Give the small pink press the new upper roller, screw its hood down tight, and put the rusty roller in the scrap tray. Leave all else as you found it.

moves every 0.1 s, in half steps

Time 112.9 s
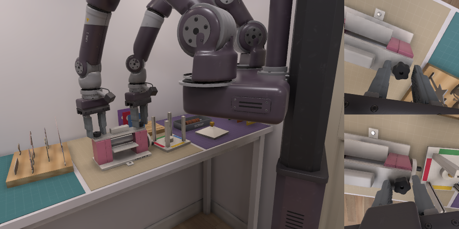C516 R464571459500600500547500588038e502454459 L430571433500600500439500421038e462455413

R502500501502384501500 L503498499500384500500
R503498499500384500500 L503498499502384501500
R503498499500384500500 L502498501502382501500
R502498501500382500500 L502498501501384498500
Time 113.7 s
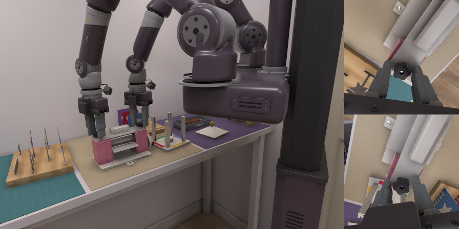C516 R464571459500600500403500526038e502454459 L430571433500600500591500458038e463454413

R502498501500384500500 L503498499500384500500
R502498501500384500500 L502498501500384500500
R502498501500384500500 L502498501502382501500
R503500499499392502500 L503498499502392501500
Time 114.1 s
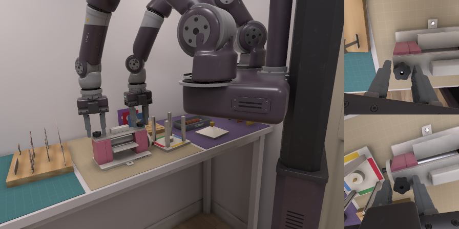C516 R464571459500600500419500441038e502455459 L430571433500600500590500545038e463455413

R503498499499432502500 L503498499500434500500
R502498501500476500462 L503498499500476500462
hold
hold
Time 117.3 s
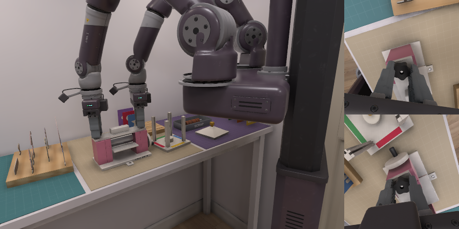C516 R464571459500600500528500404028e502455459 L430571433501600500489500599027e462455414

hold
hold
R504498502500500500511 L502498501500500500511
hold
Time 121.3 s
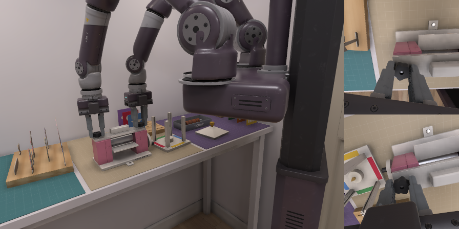C516 R464572459500600500410500457028e502455459 L430571433500600500596500527027e462454414

R503498499500616500500 L503498499499616502500
R503498499500616500500 L503498499499616502500
R503498499500616500500 L503498499499618502500
R503498499500618500500 L503498499499618502500
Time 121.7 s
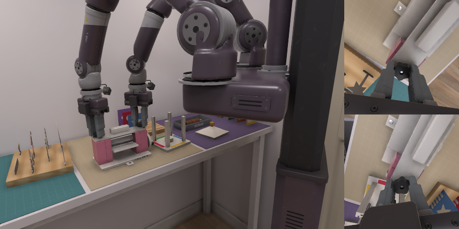C516 R465572459500600500410500543028e502455459 L430571433501600500581499442027e462454413

R502498501500618500500 L503498499499616502500
R500498500500616500500 L503498499499616502500
R500498500500616500500 L503498499501616503500
R500498500500616500500 L503498499501616503500
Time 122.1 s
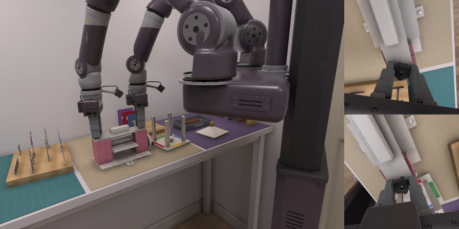C516 R465572459500600500477500597028e502455459 L430571433500600500506500400027e462455414

R500498500500618500500 L502498501499618502500
R500498500500618500500 L502498501499618502500
R500498500499616502500 L503498499499616502500
R502498501499616502500 L503498499499616502500
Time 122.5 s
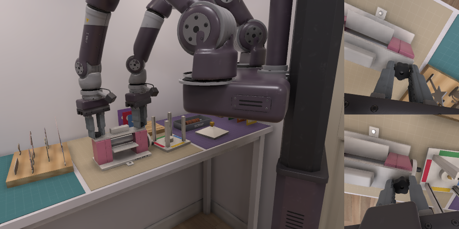C516 R465572459500600500562500578028e502455459 L430571433500600500426500433027e462454413

R502498501499616502500 L503498499499618502500
R501498503499618502500 L503498499499618502500
R501498503499618502500 L503498499499616502500
R501498503499616502500 L503498499498616504500
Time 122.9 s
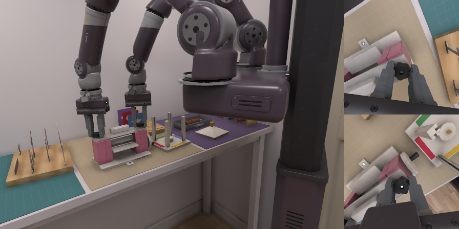C516 R464572459500600500600500500028e502455459 L430571433501600500401501516027e462455413

R501498503499616502500 L503498499498616504500
R501498503499618502500 L502498501498618504500
R502498501499618502500 L502498501499618502500
R504498502500616500500 L503498499499616502500
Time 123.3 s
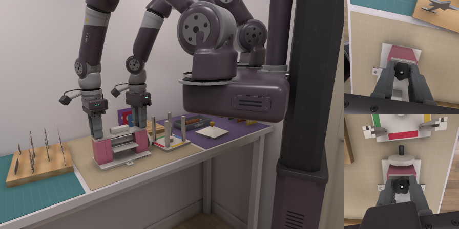C516 R464572459500600500563500422028e502455459 L430571433501600500452500587027e462455414

R504498502500608500500 L503498499499608502500
R504498502500568500500 L503498499499568502500
hold
hold
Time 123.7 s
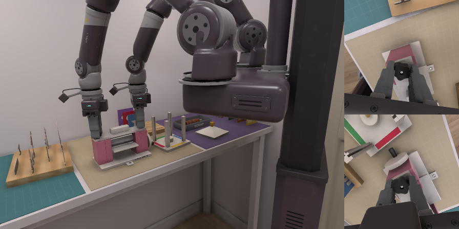C516 R464572459500600500526500403028e502455459 L430571433500600500491500600027e462455414

R504498502500500500500
hold
R504498502500500500510 L503498499502500501511
hold
hold
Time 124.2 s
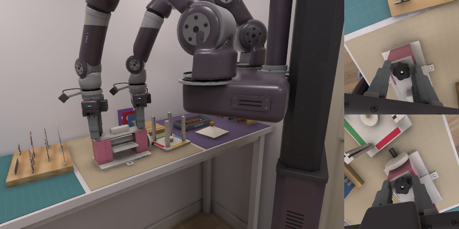C516 R464572459500600500526500403038e502455459 L430571433500600500491500600038e462455413

hold
R503498499500490500500 L502498501500492500500
R503498499500450500500 L502498501500452500500
R502498501499410502500 L502498501500408500500
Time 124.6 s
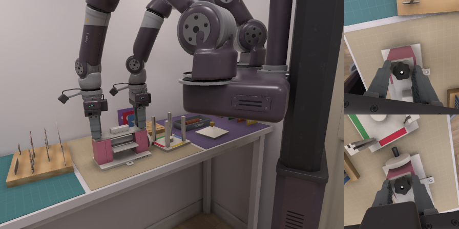C516 R464572459500600500550500413038e502455459 L430571433500600500466500594038e462455413

R502498501499392502500 L502498501500390500500
R503498499502388501500 L502498501500388500500
R503498499502386501500 L503498499500388500500
R503498499500388500500 L503498499501388498500
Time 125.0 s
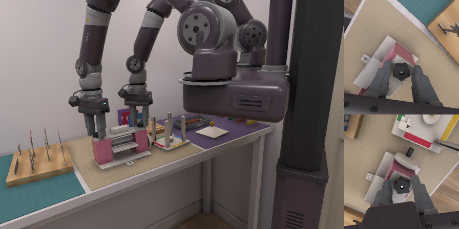C516 R464571459499600500598501481038e502455459 L430571433500600500406500535038e462455414

R502498501500388500500 L503496499501388498500
R502500501500388500500 L502498501500388500500
R503500499500388500500 L502498501500388500500
R503498499500388500500 L503498499502388501500
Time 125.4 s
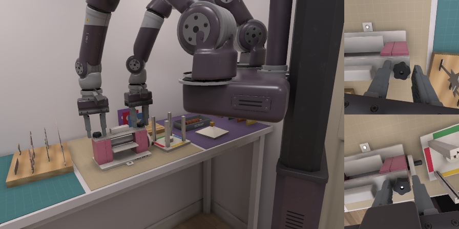C516 R464572459500600500578500562038e502455459 L430571433500600500412500452038e462455414

R502498501500388500500 L503498499502386501500
R502498501502388501500 L504498500501386498500
R502498501502386501500 L502498501501388498500
R503498499500386500500 L502498501500388500500
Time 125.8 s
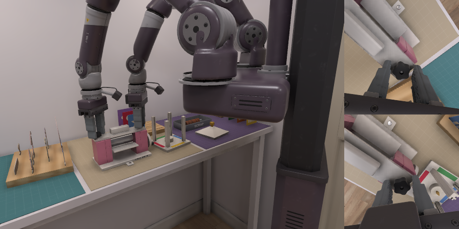C516 R464572459500600500503500600038e502455459 L430571433500600500480500402038e462455414

R503498499500388500500 L503498499500388500500
R502498501500388500500 L503498499503388499500
R502498501502388501500 L502498501502388501500
R503498499502388501500 L502498501500388500500
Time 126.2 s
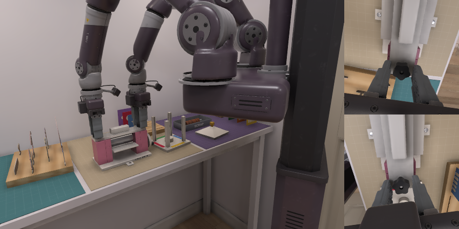C516 R464571459500600500426500567038e502455459 L430571433500600500561500421038e462455414

R503498499500388500500 L503498499501388498500
R502498501500388500500 L503498499502388501500
R502500501500388500500 L502498501502388501500
R503498499500396500500 L504498502500396500500
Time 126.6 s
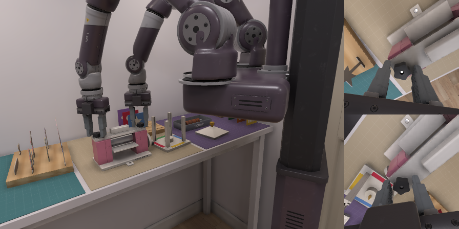C516 R464572459500600500401500489038e502455459 L430571433500600500600500494038e462454413

R503498499501436503500 L503498499500434500500
R502498501501478503462 L503498499500478500462
R502498501500496500500
hold
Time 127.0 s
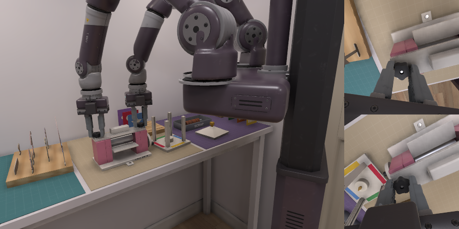C516 R464572459500600500405500469028e502455459 L430571433500600500599500513027e462455414

hold
R502498501500510500500 L502498501500508500500
R502498501500550500500 L502498501500548500500
R502498501500590500500 L502498501500590500500
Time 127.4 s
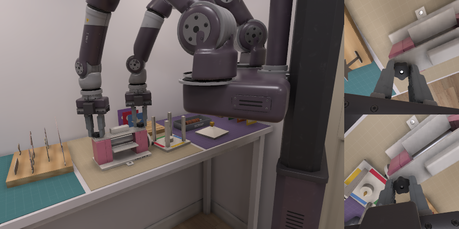C516 R464572459500600500400500495028e502455459 L430571433500600500599500488027e462455414

R502498501500608500500 L502498501499608502500
R502498501498612499500 L502498501499612502500
R502498501498612499500 L502498501499614502500
R502498501500614500500 L502498501499612502500
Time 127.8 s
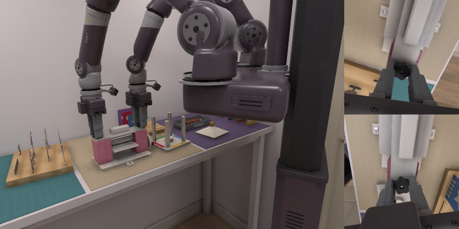C516 R465572459500600500431500572028e502455459 L430571433500600500556500417027e462455413

R502498501500614500500 L503498499499612502500
R502498501498612499500 L503498499499614502500
R502498501498612499500 L503498499499612502500
R502498501499612502500 L503498499499612502500
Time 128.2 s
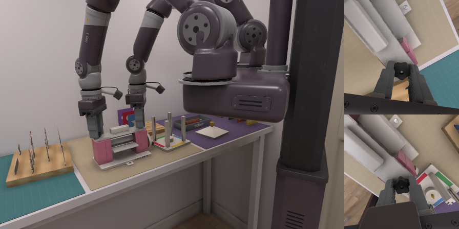C516 R465572459500600500510500599028e502455459 L430571433500600500473500404027e462455413

R502498501499612502500 L503498499499612502500
R502498501499612502500 L503498499499612502500
R502498501499612502500 L503498499499614502500
R502498501499614502500 L503498499499614502500
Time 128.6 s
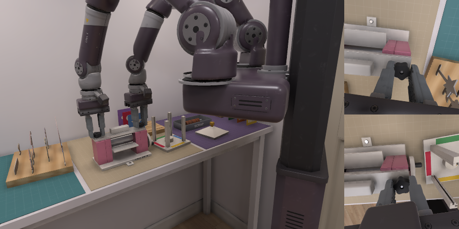C516 R465572459500600500582500557028e502455459 L430571433501600501409501458027e462455413

R502498501499614502500 L503498499499612502500
R502498501499612502500 L503498499498612504500
R502498501499612502500 L503498499498612504500
R502498501499612502500 L503498499498612504500
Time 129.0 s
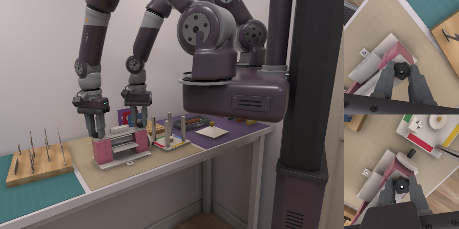C516 R464572459500600500597500475028e502455459 L430571433501600500409501541027e462455413

R502498501499614502500 L503498499498614504500
R502498501500614500500 L502498501499614502500
R502498501500614500500 L502498501500614500500
R502498501500606500500 L503498499500608500500
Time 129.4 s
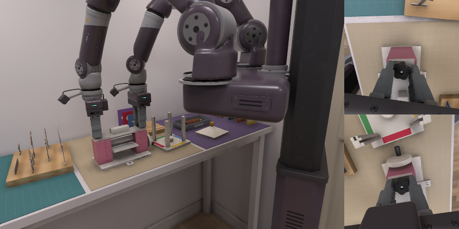C516 R465572459500600500546500411028e502455459 L430571433500600500470500595029e462455414

R502498501500568500500 L503498499499568502500
R500498500500526500500 L503498499499526502500
hold
hold
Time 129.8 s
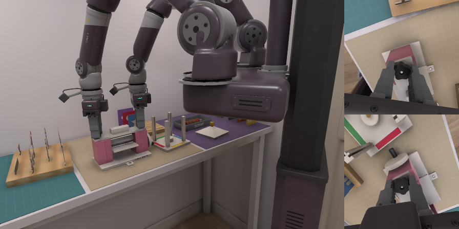C516 R465572459500600500527500404028e502455459 L430571433500600500490500599027e462455414

R502498501500502500514 L503498499500502500515
hold
hold
L502498501
R503494499 L502494501
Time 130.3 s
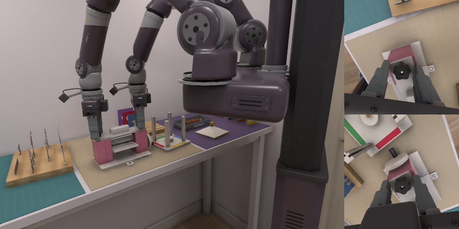C516 R464572459500600500526500404042e502455459 L430571433500600500491500600042e462455414

R503472499 L502472501
R508448498500496500515 L503446495500496500515
R526436489500478500500 L507434474502476501500
R548434478500456500526 L510432451500456500540
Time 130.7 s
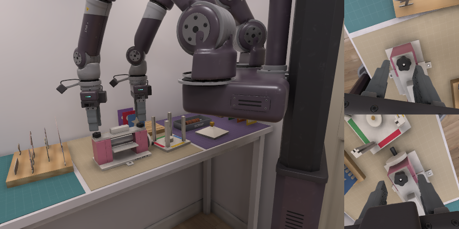C516 R466562458500600500533500406057e507447458 L431562431500600500483500599042e466447410

R568434466500434500500 L513432425500434500500
R581438459500422500512e576442481 L513436412501422498534
R571450465501432498500 L514450423501432498500
R551464477501452498500 L510466447498452499500
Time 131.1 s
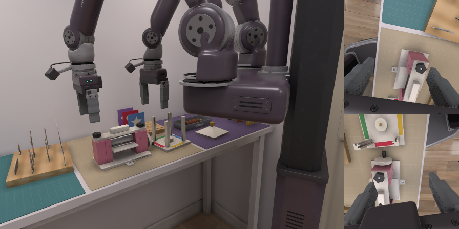C516 R481549450499600500575501434094e522434455 L433549414499600501437499578094e472436398

R525482491499474497500 L502482474496474498500
L501494494
R502500501
hold
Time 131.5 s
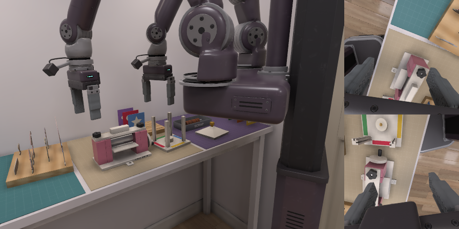C516 R484547449500600500582500443094e524433454 L433547411500600500429500570094e473434396

hold
hold
R503498499 L504498497
R503498499 L504498497
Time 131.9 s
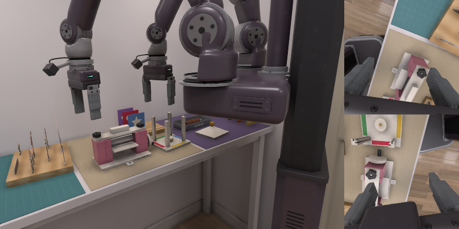C516 R484547449500600500582500443094e524432454 L433547411500600500429500570094e473434396

hold
hold
hold
hold
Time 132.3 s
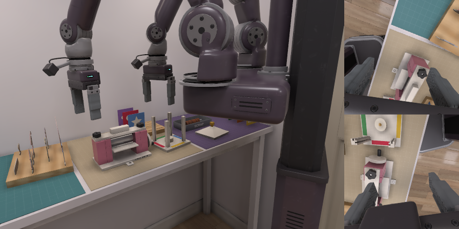C516 R484547449500600500582500443094e524432454 L434547410500600500429501570094e474434396

hold
hold
hold
hold
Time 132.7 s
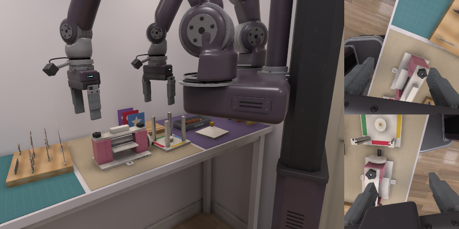C516 R484547449500600500582500443094e524432454 L434547410500600500429501570094e474434396

done
